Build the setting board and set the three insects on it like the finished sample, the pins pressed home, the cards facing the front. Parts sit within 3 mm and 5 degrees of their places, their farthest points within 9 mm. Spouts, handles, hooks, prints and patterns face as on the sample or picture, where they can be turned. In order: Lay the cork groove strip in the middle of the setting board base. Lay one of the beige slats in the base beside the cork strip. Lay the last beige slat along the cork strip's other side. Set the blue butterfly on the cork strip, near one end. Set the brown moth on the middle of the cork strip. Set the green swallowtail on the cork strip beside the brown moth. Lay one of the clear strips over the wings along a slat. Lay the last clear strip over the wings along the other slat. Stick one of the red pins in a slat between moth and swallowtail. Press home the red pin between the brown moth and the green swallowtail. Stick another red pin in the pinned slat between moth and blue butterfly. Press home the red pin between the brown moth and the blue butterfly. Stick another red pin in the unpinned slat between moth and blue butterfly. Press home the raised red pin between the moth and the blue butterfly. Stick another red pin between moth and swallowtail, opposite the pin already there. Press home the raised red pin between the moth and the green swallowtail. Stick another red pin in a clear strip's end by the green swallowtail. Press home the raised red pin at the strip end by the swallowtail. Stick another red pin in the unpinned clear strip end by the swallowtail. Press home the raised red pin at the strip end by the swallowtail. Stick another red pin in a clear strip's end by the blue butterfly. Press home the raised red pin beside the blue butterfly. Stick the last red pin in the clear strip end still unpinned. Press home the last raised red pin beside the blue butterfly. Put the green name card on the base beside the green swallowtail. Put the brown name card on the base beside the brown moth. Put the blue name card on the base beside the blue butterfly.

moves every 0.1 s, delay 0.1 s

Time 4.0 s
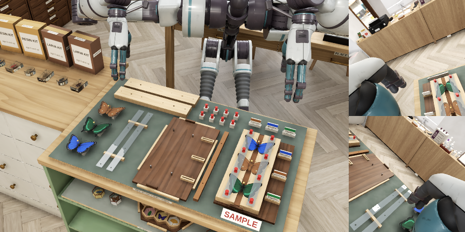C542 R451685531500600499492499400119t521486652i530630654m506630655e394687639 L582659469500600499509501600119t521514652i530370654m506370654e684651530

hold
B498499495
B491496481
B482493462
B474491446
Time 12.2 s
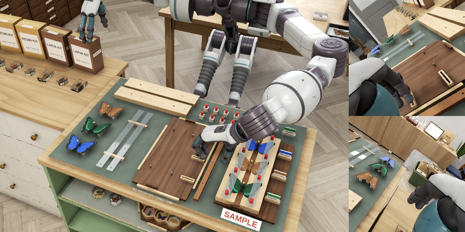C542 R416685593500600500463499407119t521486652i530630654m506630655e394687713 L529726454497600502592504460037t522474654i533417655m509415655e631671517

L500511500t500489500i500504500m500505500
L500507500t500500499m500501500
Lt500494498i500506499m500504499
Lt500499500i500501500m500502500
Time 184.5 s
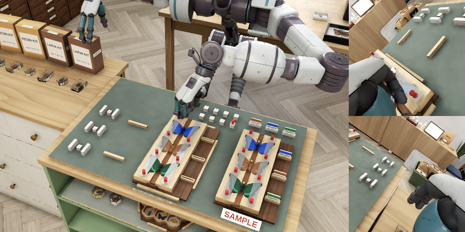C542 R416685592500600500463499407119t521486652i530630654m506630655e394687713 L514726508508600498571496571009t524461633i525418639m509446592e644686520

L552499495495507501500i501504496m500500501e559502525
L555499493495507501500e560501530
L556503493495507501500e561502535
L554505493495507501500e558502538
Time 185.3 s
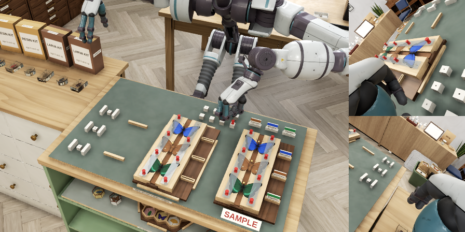C542 R416685593500600499463499407119t521486652i530630654m506630655e394687713 L552730503502598482583508555007t524461633i526422635m509446593e686688545

L505517500499502500500
L502515499
L500509500
hold
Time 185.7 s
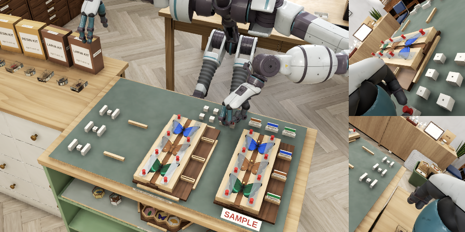C542 R416685593500600500463499407119t521486652i530630654m506630655e394687713 L554736503502598481584509553007t524461633i526422635m509446593e688690547

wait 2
Lt500498500i500504500
Lt500497500i500505500
Lt500497500
Lt500497500i501505500
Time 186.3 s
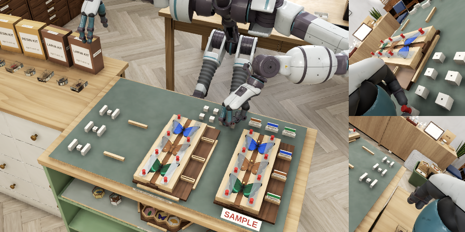C542 R416685593500600500463499407119t521486652i530630654m506630655e394687713 L554736503502598481584509553003t524459634i527425636m509446593e688690547

Lt500497500i501505500
Lt500497500i501505500
Lt500500499i500501499
Lt501498498i500502498m500500498
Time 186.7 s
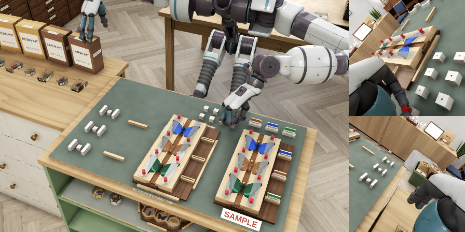C542 R416685593500600500463499407119t521486652i530630654m506630655e394687713 L554736503502598481584509553000t524457634i527429636m509446593e688690547

Lt501496497i500504497m500501496
hold
Lt501494498i501505498m500500496
Lm500500496
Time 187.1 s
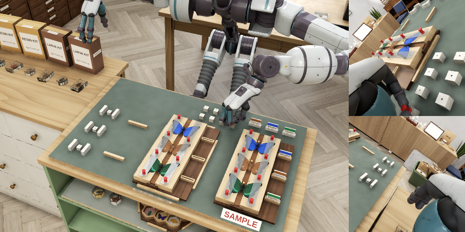C542 R416685593500600500463499407119t521486652i530630654m506630655e394687713 L554736503502598481584509553000t524457632i527430635m509446589e688690547

L500496500m500500496
L500488500m500500496
L497480499500499500500m500500496
L492477499500496500500e490491490
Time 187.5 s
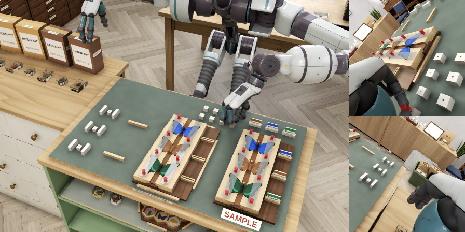C542 R416685592500600500463500407119t521486652i530630654m506630655e394687713 L554733503502598481584509553000t524456633i527430635m509446584e688689547

L484479497500494500500m500500496
L476482496500493500500
L466487495500492500500
L457493494499491500500m500498498
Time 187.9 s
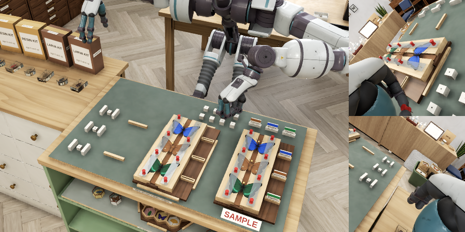C542 R416685593499600500463499407119t521486652i530630654m506630655e394687713 L546725502503598481579509560000t524456633i527430635m509446580e678687538

L452498493499491500500e447499465
L452501493499491500500e446499468
L459502494499492500500e453500475
L468504496499493500500e464503482
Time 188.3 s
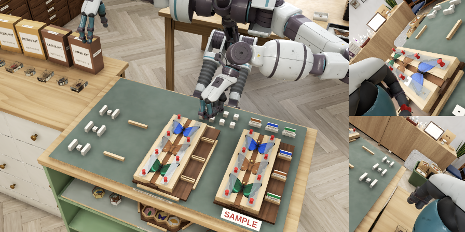C542 R416685592499600500463500407119t521486652i530630654m506630655e394687713 L527724499506598481571509570000t524456633i527430635m509444578e657687525

L480505498499495501500e477503490
L491509499500497501500
L498508500
L500504500
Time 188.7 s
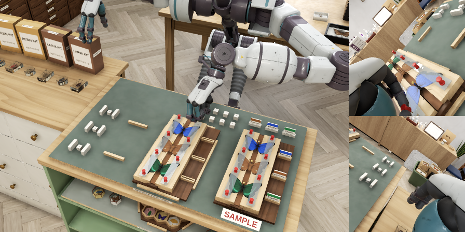C542 R416685593500600500463500407119t521486652i530630654m506630655e394687713 L520726498506598482566510574000t524456633i527430635m509444578e650689523

hold
hold
hold
L500500500
L500502499502500500500
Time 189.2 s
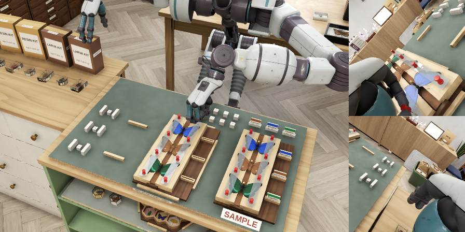C542 R416685593500600500463499407119t521486652i530630654m506630655e394687713 L520727498506598482566510574000t524456633i527430635m509444578e650689523

L500503499503500500500
L500503499
L500504500501500500500
L500504500
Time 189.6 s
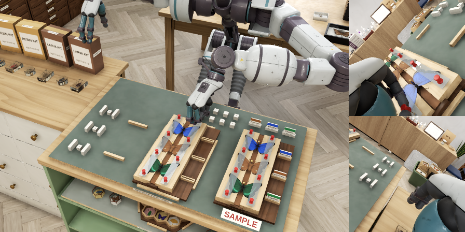C542 R416685593500600500463499407119t521486652i530630654m506630655e394687713 L520728498506599484566508575000t524456633i527430635m509444578e650689523

L500505500
L500505500
L500506501
L500506501
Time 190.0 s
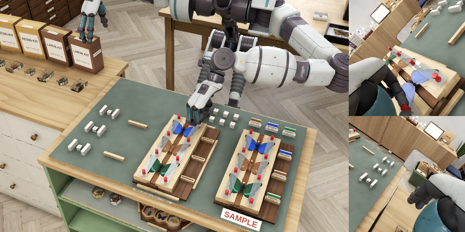C542 R416685593500600500463499407119t521486652i530630654m506630655e394687713 L520730498506599484566508575000t524456632i527430635m509444578e650690523

L500506500
hold
hold
hold
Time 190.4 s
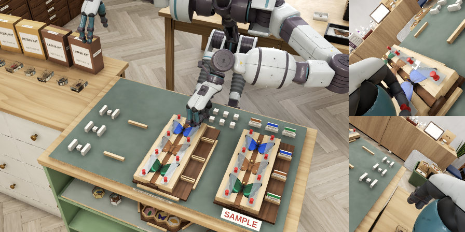C542 R416685593500600500463499407119t521486652i530630654m506630655e394687713 L520731498506599485566508575000t524455632i527430635m509444578e650691523

Lt500498499i500503499
L501500500t500500499i500501500
Lt500501500i500499500
hold
Lt500501500i500499500
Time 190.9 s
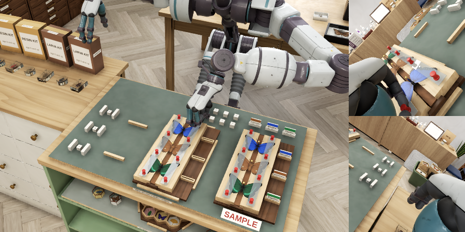C542 R416685593500600500463499407119t521486652i530630654m506630655e394687713 L520731498506599485566508575000t524457632i527429635m509444578e651691523

L500499500i500499500
L500492500t500505501i499495500
L500485500502500499500t500504500
L503484502507500499500i499496499
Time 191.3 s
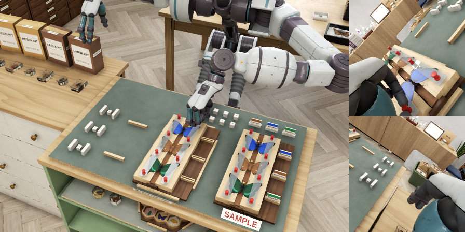C542 R416685592500600500463500407119t521486652i530630654m506630655e394687713 L521728498506599485566507575005t524460633i527425635m509444578e650690523

L507489505512500498500t500501500i500498500m500501506e502489500
L510496507512500498500m500501507
L509500507510500498500t500500501i500499501m500500507
L506505504506500499500m499500508
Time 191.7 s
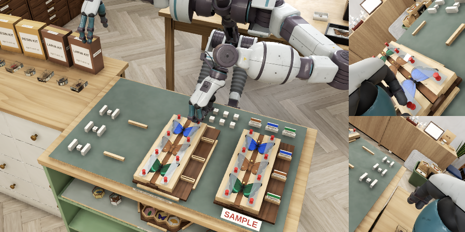C542 R416685593500600500463499407119t521486652i530630654m506630655e394687713 L524726501509600500566494575007t524461633i527423635m509445585e651687523

L502507501m499500507
L500509500m500501506
L500510500m500500502
L500510500m500500501
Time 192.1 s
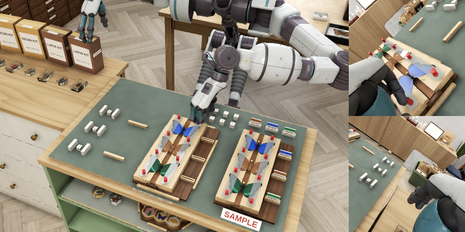C542 R416685593500600500463499407119t521486652i530630654m506630655e394687713 L524728502509600502566493575006t524461633i527424634m509446592e652688523

L500509500i499498502
L500509500501500499500
Li499497503
Li499496504
hold
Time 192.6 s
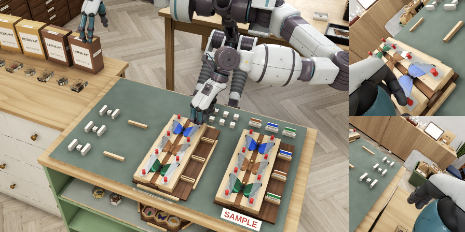C542 R416685593500600500463499407119t521486652i530630654m506630655e394687713 L524728502508600502566493575006t524461633i527424633m508446592e652689523

L501507501
L501502501i498495505
L502496500
L508494498500498499500i498495504
L517494497499496500500i499496502e516494507
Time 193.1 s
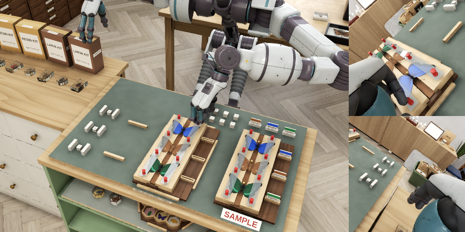C542 R416685593500600500463500407119t521486652i530630654m506630655e394687713 L525727502509600502566492575008t524461633i525420638m508445592e653688524

L530495497498494502500i500501498e528495514
L541496496497493502500i501503497e539497520
L551499495497492502500e548500527
L556499494497492502500m500500501
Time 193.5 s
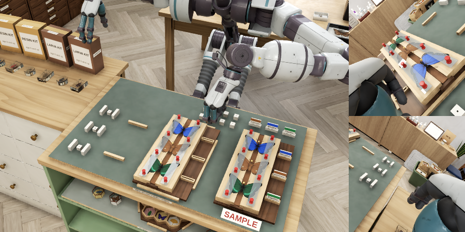C542 R416685593500600499463499407119t521486652i530630654m506630655e394687713 L541725500506600499558497581007t524461633i526421636m508445592e668687531

L558499493498492502500i500501499
L558499494498492502500
L559500494498492502500
L559501494497492502500
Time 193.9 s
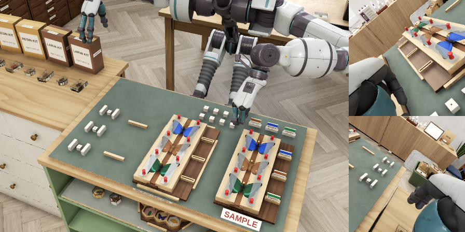C542 R416685593500600499463499407119t521486652i530630654m506630655e394687713 L564725497502600496549502587007t524461633i526422635m508446593e688687547

L559501494497492502500
L558502494497492503500
L557504494497492503500
L554507494498492502500
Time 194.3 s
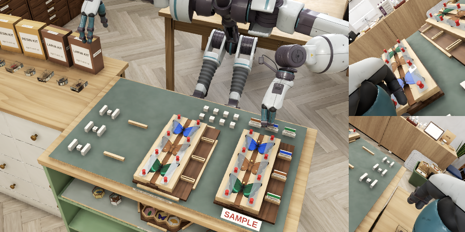C542 R416685593500600499463499407119t521486652i530630654m506630655e394687713 L588726494499600492538508592007t524461633i526422635m508446593e706685568

L547510495498492502500
L537513496497493502500
L526516498497494502500
L515518499498495501500
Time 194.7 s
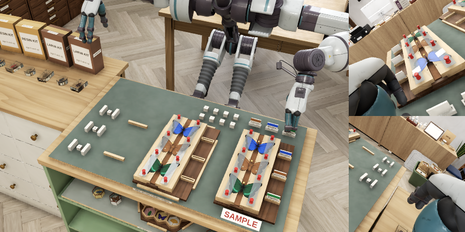C542 R416685593500600499463499407119t521486652i530630654m506630655e394687713 L604731492497599488529512595007t524461633i526422635m508446593e714683582

L507517499
L502514499500499500500
L500509500
hold
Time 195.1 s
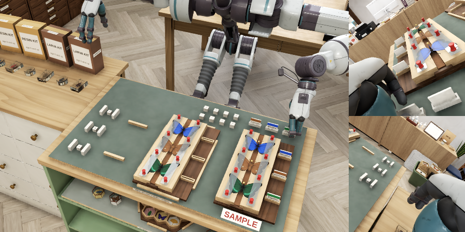C542 R416685592500600500463500407119t521486652i530630654m506630655e394687713 L606736491497599488526513596007t524461633i526422635m508446593e715683584

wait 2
Lt500497500i500503500
Lt500496500i500505500
hold
Lt500497500i500505500
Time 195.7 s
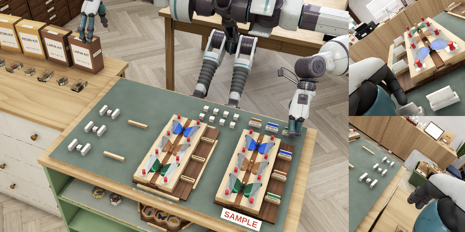C542 R416685593500600500463499407119t521486652i530630654m506630655e394687713 L606736491497599488526513596003t524458633i527425635m508446593e714683584

Lt500497500i500505500
Lt500497500
Lt500496500i500505500
Lt500496500i500505500
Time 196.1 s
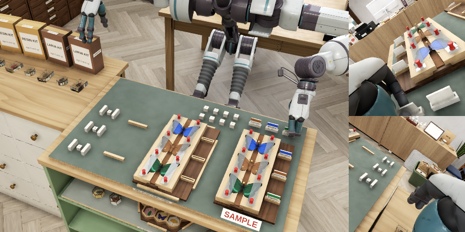C542 R416685593500600500463499407119t521486652i530630654m506630655e394687713 L606736492497599488526513596000t524455633i527430635m508446593e714683584

Lt500496500
Lt500500499i500501499
Lt501499498i501502498m500500499
Lt501497497i501504497m500501496
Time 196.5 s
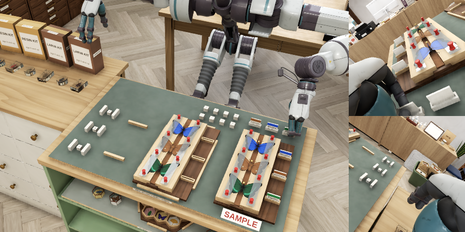C542 R416685593500600500463499407119t521486652i530630654m506630655e394687713 L606736492497599488526513596000t524453634i527433636m508446593e714683584

Lt501495497
Lm500500496
L500496500i501504498m500500496
L500489500m500500496
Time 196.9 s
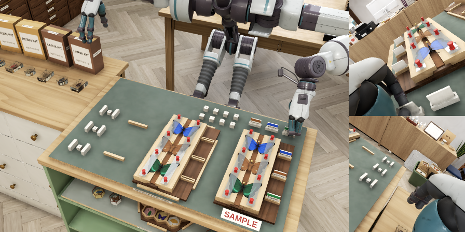C542 R416685593500600500463499407119t521486652i530630654m506630655e394687713 L606736492497599488526513596000t524453632i528434635m508446589e714683584

L499482499m500500496
L496477498m500500496
L491476495500500499500
L485479491m500500496
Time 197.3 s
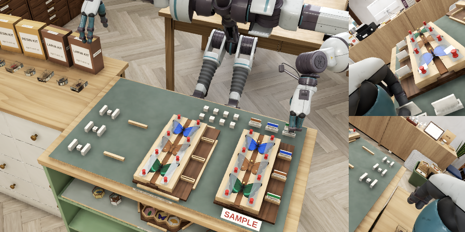C542 R416685593500600500463499407119t521486652i530630654m506630655e394687713 L605729491497599488526513596000t524453632i528434635m508446583e713683581

L478482487499500498500
L471485483e479505462
L463489479499500498500m500499498e473503455
L457492475
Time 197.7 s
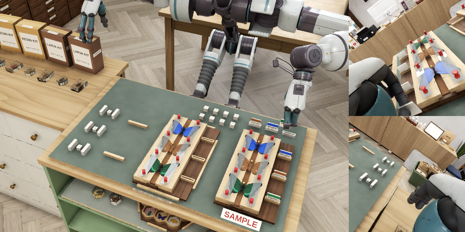C542 R416685593499600500463500407119t521486652i530630654m506630655e394687713 L595721485499599487526513596000t524453632i528434635m508446580e705685567

L452495473499500498500
L450497471499500498500
L448500471e454505452
L448501471499500499500e453502456
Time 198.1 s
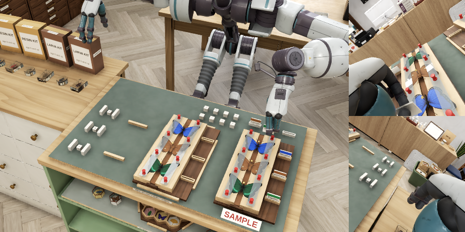C542 R416685593499600500463500407119t521486652i530630654m506630655e394687713 L576719474501599487527513596000t524453632i528434635m508445579e687687546

L448500471498500498500e451501459
L448499470e449502462
L448500470498500499500e449502466
L448500470498500499500e447502469
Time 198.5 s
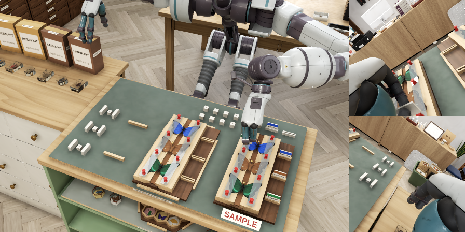C542 R416685593499600500463500407119t521486652i530630654m506630655e394687713 L554720463503599486527513595000t524453632i528434635m508445579e666687530

L448500471e448501473
L448500471499500499500e447500476
L449502470498500499500e447499479
L449504470498500499500
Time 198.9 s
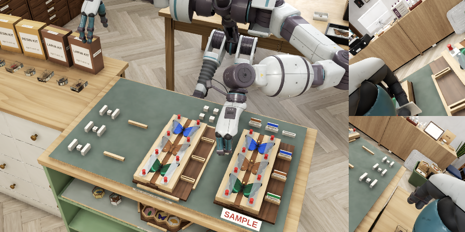C542 R416685593499600500463500407119t521486652i530630654m506630655e394687713 L533719451505599485527513595000t524453632i528434635m508445579e644687520

L452506472498500499500
L458508476498501499500
L468512481498501499500
L478515487e476503496
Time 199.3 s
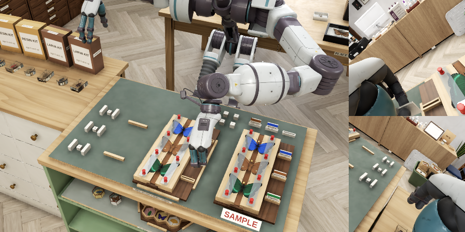C542 R416685592499600500463500407119t521486652i530630654m506630655e394687713 L514722440507598484528513595000t524453632i528434635m508445579e624688515

L488516492
L495515496499500500500
L500512498
L501506499
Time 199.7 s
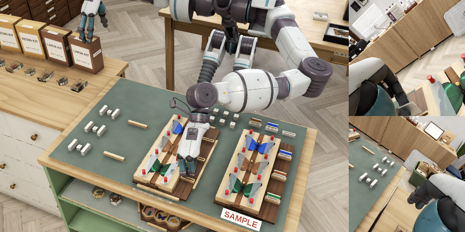C542 R416685593500600500463500407119t521486652i530630654m506630655e394687713 L509728438508598483528514595000t524453632i528434635m508445579e620690515

hold
hold
L500501499499500500500
L499503499
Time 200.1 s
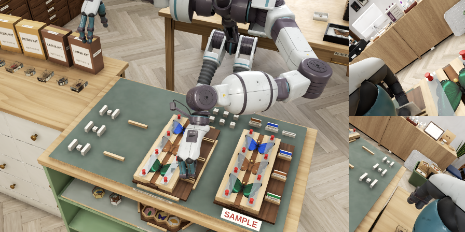C542 R416685593500600500463499407119t521486652i530630654m506630655e394687713 L509729437508598483528515595000t524453632i528434635m508445579e620691515

L499504499
L500503499
L500503500
L500504500
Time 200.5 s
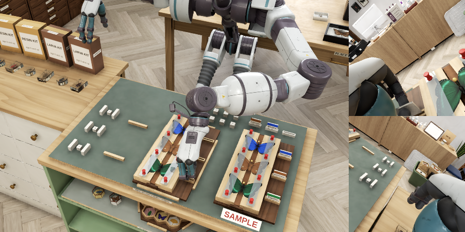C542 R416685593500600500463499407119t521486652i530630654m506630655e394687713 L509731437508598482528515595000t524453632i528434635m508445579e620691515

L500504500
L499504500
hold
L498502501501500502500
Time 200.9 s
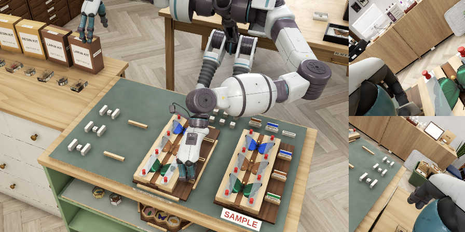C542 R416685593500600500463499407119t521486652i530630654m506630655e394687713 L509732437508598482528515595000t524453632i528434635m508445579e620692515

L500503501502500505500
L502505500503500507500
L503505499503500507500
L501504499502500506500
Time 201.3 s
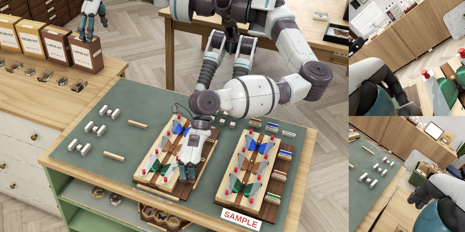C542 R416685593500600500463499407119t521486652i530630654m506630655e394687713 L509734437500599486527514595000t524452632i528434635m508445579e623695516

hold
L500501500
hold
hold
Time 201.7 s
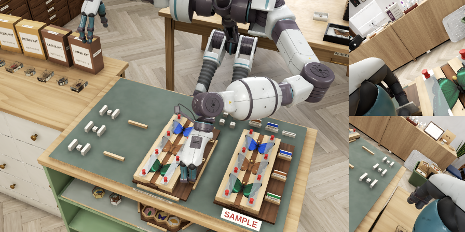C542 R416685593500600500463499407119t521486652i530630654m506630655e394687713 L509734437497599486526514595000t524452632i528434635m508445579e624696516

Lt501498499i500502499
Lt499500500i500501500
Lt500501500i500499500
Lt500501500
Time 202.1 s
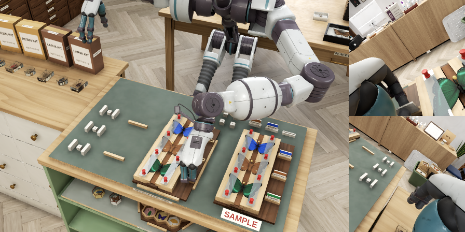C542 R416685593500600500463499407119t521486652i530630654m506630655e394687713 L509734437497599486526514595000t524453633i528433635m508445579e624696516

Lt500501500i500498500
Lt500501500
Lt500506500i499494500m500500501
Lt500507500i499492500m500501507
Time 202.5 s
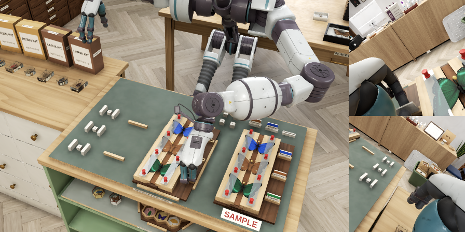C542 R416685593500600500463499407119t521486652i530630654m506630655e394687713 L509734437497599486526514595000t524455633i528431635m508445579e624696516

Lt500505500m500502509
Li499496500m500501509
Lm500500507
Lm500499505
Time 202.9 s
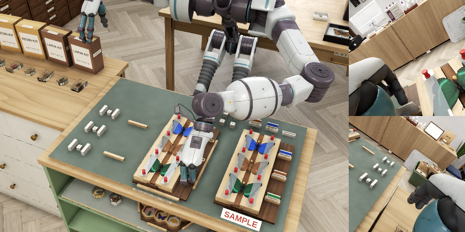C542 R416685593500600500463499407119t521486652i530630654m506630655e394687713 L509734437497599486526514595005t524460633i527424635m508447589e624696516

L500496500t500500501
L500488500e500491499
L502483502
L505484504m500500501
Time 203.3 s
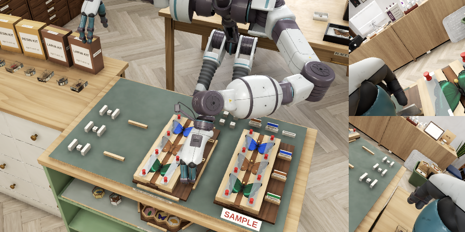C542 R416685592500600500463500407119t521486652i530630654m506630655e394687713 L509730437497599486526514595006t524460633i527423635m508446592e624693516

L511488510501500500500
L518490518
L526492527
L533495533e540497510
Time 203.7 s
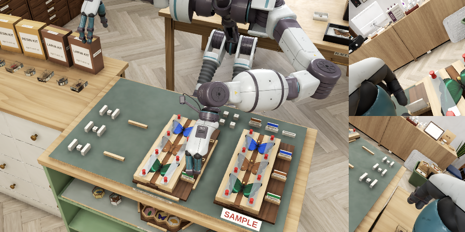C542 R416685592500600500463500407119t521486652i530630654m506630655e394687713 L516726444497599487526514595005t524460633i527423635m508446593e633692517

L537497537e545497513
L538498539e545498515
L538500540e544500517
L538500539e544499519
